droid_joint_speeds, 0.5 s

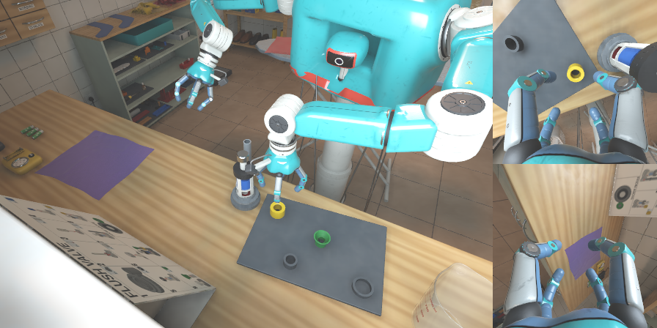R joints 60 72 -67 129 44 -71 114, 479 -278 198, 62 1 -79, 64 -58 50, 55, tips 0 -35 123, 35 0 123, 0 34 123, -34 0 123. L joints 76 36 -77 90 -98 82 16, 472 115 126, 1 0 -100, 60 -80 0, 74, tips 0 44 123, 44 0 123, 0 -44 123, -44 0 123. Torso joints 594. Camera 843 444 677, -45 -56 -69, -76 65 -3

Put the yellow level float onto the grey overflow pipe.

[0.00, 0.00, 0.00, 0.00, 0.00, 0.00, 0.00, 0.56, 0.000, 0.000, 0.000, 0.000, 0.000, 0.000, 0.000, 0.000, 0.000, 0.000, 0.000, 0.000, -0.13, -0.09, -0.09, -0.14, -0.13, -0.14, -0.05, 0.41, 0.000, 0.000, 0.000, 0.000, 0.000, 0.000, 0.000, 0.000, 0.000, 0.000, 0.000, 0.000, 0.000]
